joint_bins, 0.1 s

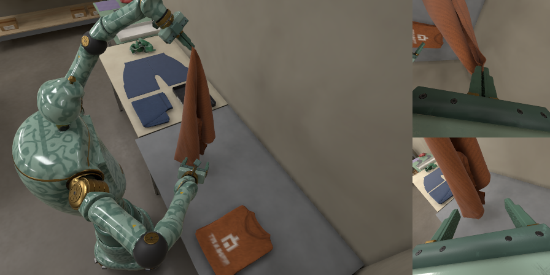R joints 128 66 -148 124 -97 0 -173, 458 -196 1239, 57 69 -44, 77 -64 -2, 88. L joints 145 6 -116 40 -73 93 104, 556 64 1649, 58 -33 -74, 81 25 53, 3. Torso joints 516. Base. Camera 177 -745 2193, 32 54 -78, 89 -46 4

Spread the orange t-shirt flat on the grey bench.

128 128 128 128 128 128 128 204 128 128 128 128 128 128 128 3 128 128 128 128
